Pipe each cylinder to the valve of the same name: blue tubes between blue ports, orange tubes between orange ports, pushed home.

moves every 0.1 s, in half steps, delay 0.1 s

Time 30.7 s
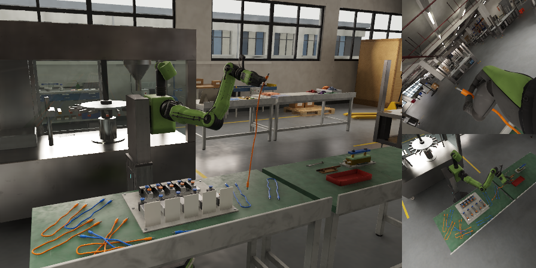C515 R585537644594525477474507404000t518538606i518557608m507545562r490543556e521593672

hold
hold
hold
hold
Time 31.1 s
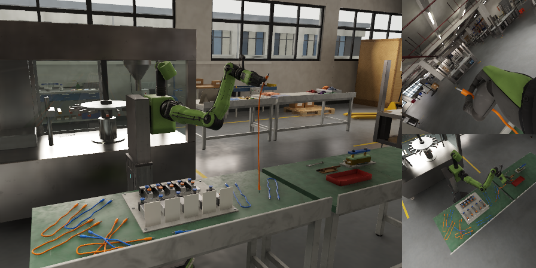C515 R585537644594525477474507404000t518538606i518557608m507545562r490543556e521593672

hold
Rt503525482i507473476
hold
hold
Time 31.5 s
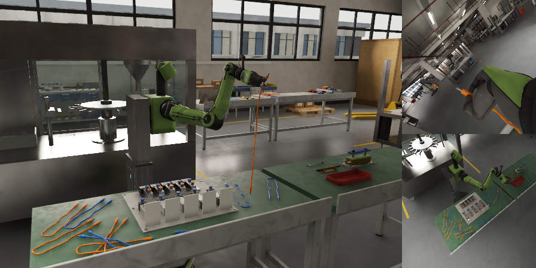C515 R585537644594525477474507404000t518538606i518557608m507545562r490543556e521593672

hold
hold
hold
hold
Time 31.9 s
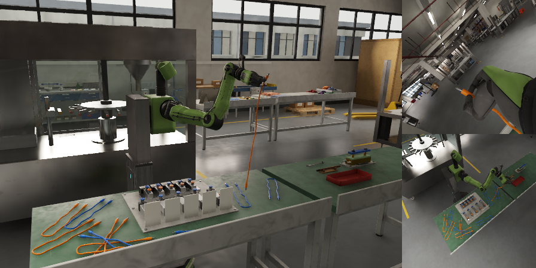C515 R585537644594525477474507404000t518538606i518557608m507545562r490543556e521593672

hold
hold
hold
hold
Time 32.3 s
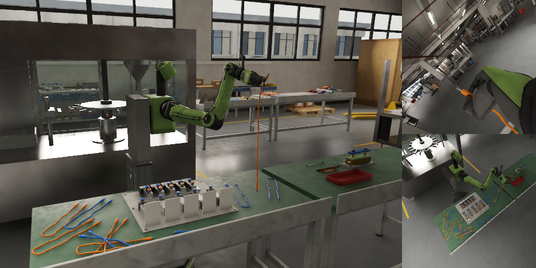C515 R585537644594525477474507404000t518538606i518557608m507545562r490543556e521593672

hold
B498500498
B491500488
B480500472
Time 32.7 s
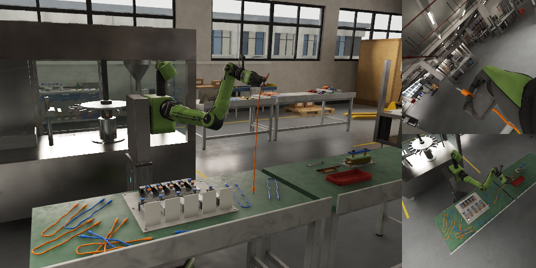C515 R584538643594525476474507404000t518538606i518557608m507545562r490543556e521593672

R488496492 B469501456
R481494489501500498500 B460502444
B453503436
B450503432
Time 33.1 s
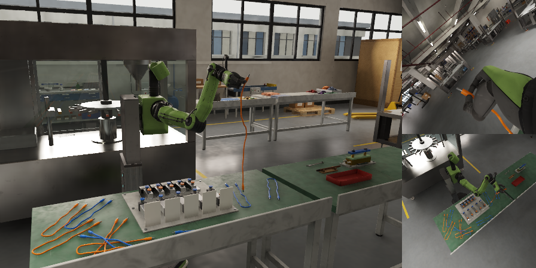C515 R551538616589525463460507409000t518538606i518557608m507545562r490543556e497593657

R498498504 B450503432
B453503436
B458502443
B466502455
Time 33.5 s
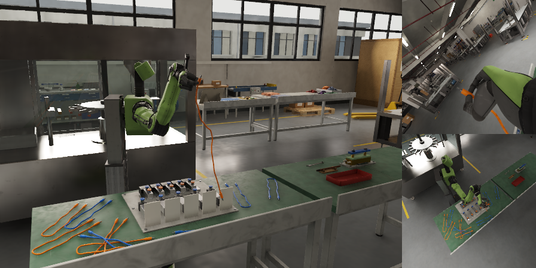C515 R492537584579525444441508420000t518538606i518557608m507545562r490543556e444593635

R506500505 B477501468
R510502507 B488501484
R516504507
R515504505
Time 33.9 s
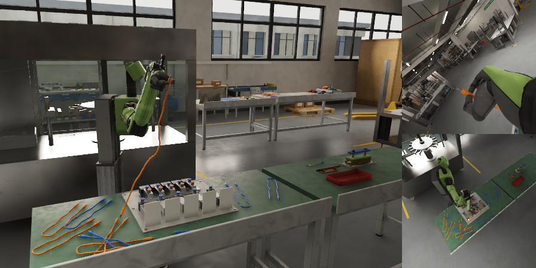C515 R474537579575525439436508424000t518538606i518557608m507545562r490543556e430593631

hold
hold
hold
hold
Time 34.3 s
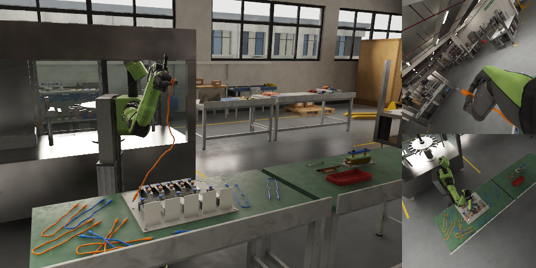C515 R476537579575525439436508424000t518538606i518557608m507545562r490543556e430593631

hold
B500500500
hold
Rt502524483i507473475
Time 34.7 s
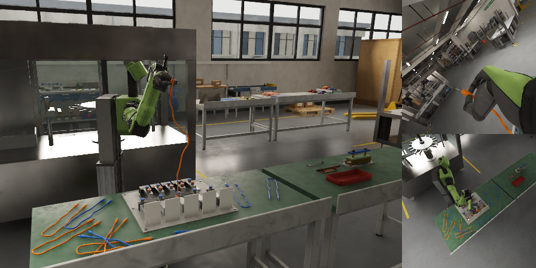C515 R476537579575525439436507424000t518538606i518557608m507545562r490543556e430593631

hold
R505500504499498502500
R521502516499492506500
R533504528500486509500
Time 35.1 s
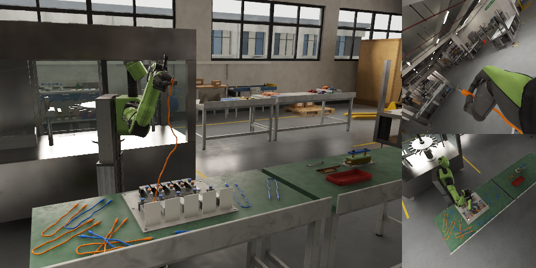C515 R477538580576526440437506423000t517538605i519557608m507545562r490543556e430594632

R539506531500484511500
R537506530500484511500
R533506528500486511500
R533506528500486511500
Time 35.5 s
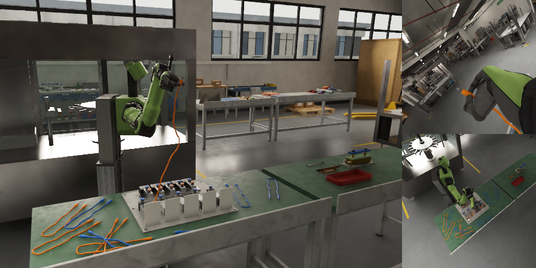C515 R485539586580532449446502416000t517538605i519557608m507545562r490543556e437594634

R534506526500484511500
R534506526500486511500
R533506528500486511500
R533506528498486510500
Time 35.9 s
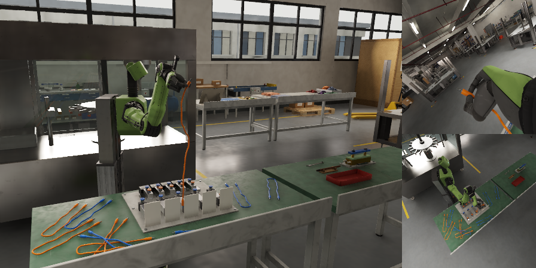C515 R493541592582538458456497410000t517538605i519557608m507545562r490543556e443595637

R532504525497486512500
R537506530497484512500
R548506544497478516500
R559506555494472519500
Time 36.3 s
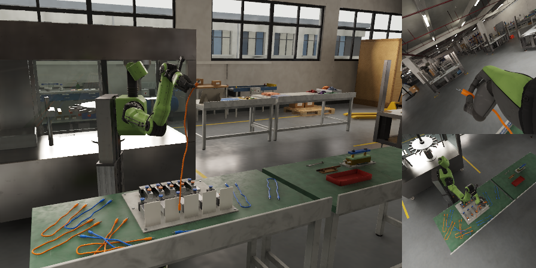C515 R502543601583547470470491405000t517538605i519557608m507545562r490543556e451595642

R563506561493470521500
R562506563491470520500
R558506561489470519500
R557506558489472519500
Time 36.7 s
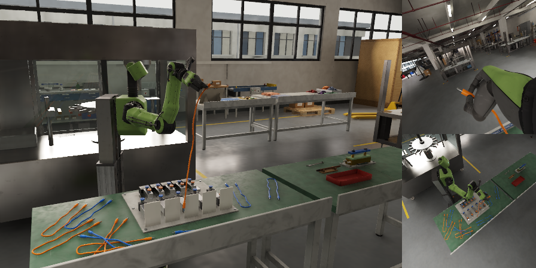C515 R516545614580558484494482402000t517538605i519557608m507545562r490543556e462594650

R557506558489472519500
R558506561487470518500
R557506563487470518500
R556504562486472516500
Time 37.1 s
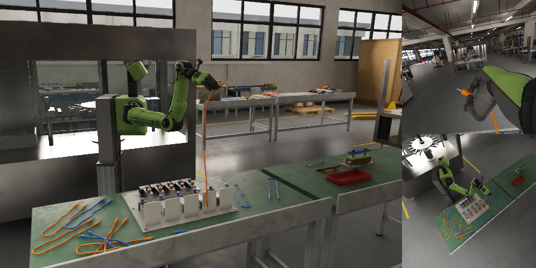C515 R528547628573568496519474405000t517538605i519557608m507545562r490543556e470593659

R556506562485472515500
R555506564485472515500
R553506563485472515500
R553506563483472514500
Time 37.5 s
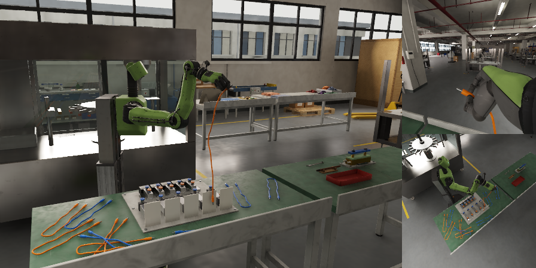C515 R539549640565576502539468414000t517538605i519557608m507545562r490543556e475592666

R553508563481472513500
R554508566480472511500
R554506566480472511500
R552506565480472511500
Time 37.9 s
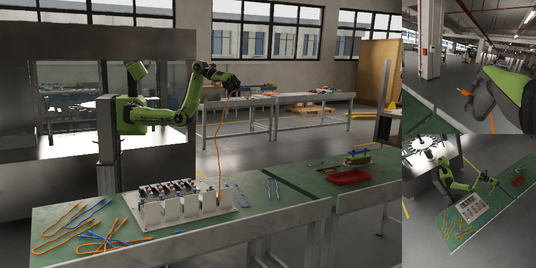C515 R550552653557582503560461430000t517538605i519557608m507545562r490543556e480590675

R551508567479472508500
R550510569477472507500
R550508569476472505500
R550508569477474503500
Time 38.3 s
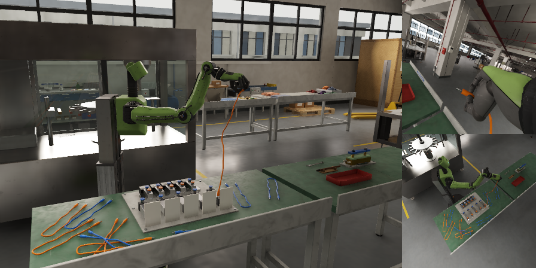C515 R563554670550587500577455455000t517538605i519557608m507545562r490543556e485588687

R550510569477474503500
R550510570475474502500
R549510572474474499500
R549512572474474499500
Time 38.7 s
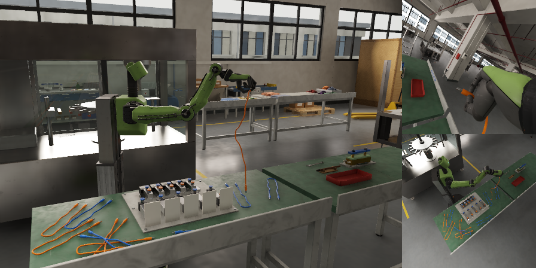C515 R574557684549587493585450480000t517538605i519557608m507545562r490543556e487586697

R547516571475476498500t504524484i507473474
R544520572476478496500
R543528570476478496500
R541534564478480495500
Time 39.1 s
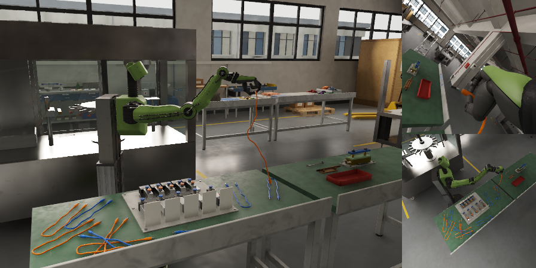C515 R583560698552584487585448502000t517538606i519557608m507545562r490543556e488586703

R537542560481482494500
R532546556483484494500
R528550550485486495500
R525550546487488494500
